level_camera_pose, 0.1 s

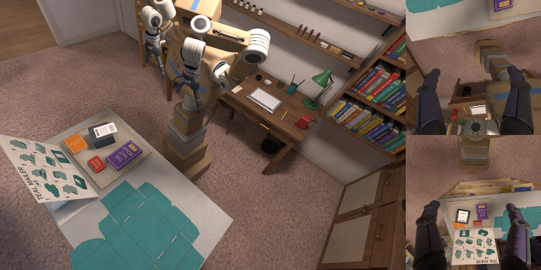R -156 586 830, 0 100 0, 67 0 -74, 126, tips 0 -74 146, 0 74 147. L 22 572 609, 0 100 0, -67 0 74, 126, tips 0 75 146, 0 -74 147. Base. Camera 1932, 12 79 59, 99 -15 0
R461647458500600500567500426126t500500500i500500500 L505643402500600500433500574126t500500500i500500500 B500500500

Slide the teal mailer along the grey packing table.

R462647457500600500567500426126 L506643402500600500433500574126 B511556509
